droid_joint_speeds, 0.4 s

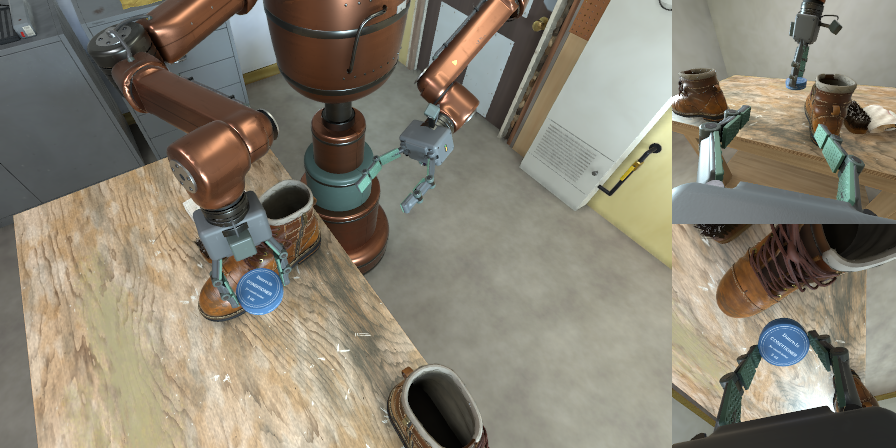R joints 23 82 -16 90 79 -87 24, 523 -666 144, 17 -5 -98, 26 97 -1, 83. L joints 90 13 -99 86 119 14 138, 537 -363 161, 12 -96 -24, -96 -5 -27, 109. Torso joints 584. Camera 835 -751 728, -44 38 -81, 67 74 -1

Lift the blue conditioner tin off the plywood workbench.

[0.37, -0.20, -0.17, 0.27, -0.05, -0.22, -0.02, 0.47, -0.14, -0.26, 0.05, -0.29, 0.17, 0.29, 0.01, 0.21, 0.000]
